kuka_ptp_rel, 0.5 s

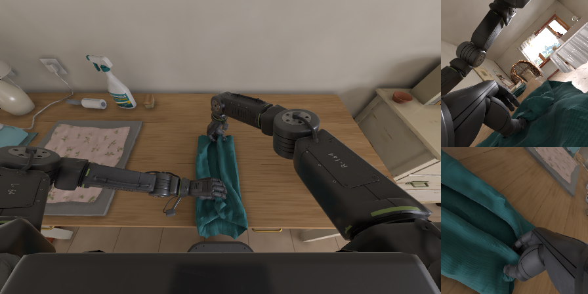R joints 75 -2 -101 39 97 -64 -48, 581 2 824, -3 -44 -90, 6 90 -44, 19, tips 12 23 105, 18 55 105, 3 55 106, -10 56 102, -24 58 92. L joints 67 46 -123 112 36 23 11, 310 4 840, 0 -64 -77, 0 77 -64, 23, tips 13 -22 104, 18 -57 105, 3 -57 105, -11 -57 102, -23 -59 92. Torso joints 742. Base. Head 0 54. Camera 127 1 1402, 58 0 -82, 0 -100 0

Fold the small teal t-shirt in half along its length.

R: PTP_REL {A1 1.40, A2 6.14, A3 6.15, A4 10.67, A5 -3.88, A6 -0.09, A7 7.08}
R: GRIP(19.9)
L: PTP_REL {A1 8.72, A2 8.07, A3 -5.49, A4 7.03, A5 -2.58, A6 -1.53, A7 4.62}
L: GRIP(23.0)
SET_torso({t1 0.9})
